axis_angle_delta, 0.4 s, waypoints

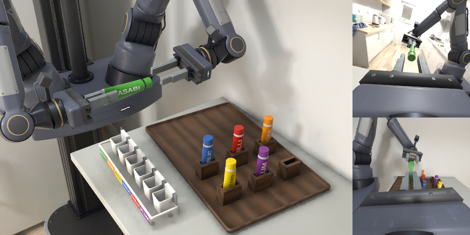R 425 -86 294, 0 100 1, 100 0 9, 8. L 430 47 307, 0 -100 -6, -98 -1 21, 34. Base. Camera 1215 -418 782, -70 45 -55, 55 83 -2

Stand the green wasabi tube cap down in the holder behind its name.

right position: -2.4 1.5 -2.0; rotation: -0.73 -0.67 0.10 23.8; gripper: 0.7
left position: 2.4 3.1 -3.3; rotation: 1.00 0.01 0.00 22.9
base: 0.0 0.0 0.0
